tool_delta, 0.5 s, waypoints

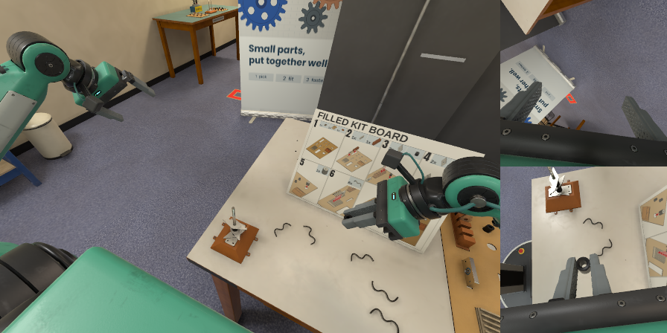R 218 412 261, -55 80 23, 41 2 91, 18. L -317 291 543, 33 76 56, -83 51 -21, 110. Base. Camera 1387, 0 70 72, 100 0 0

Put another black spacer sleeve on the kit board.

R387554415478497526482 L500500500 B500500500
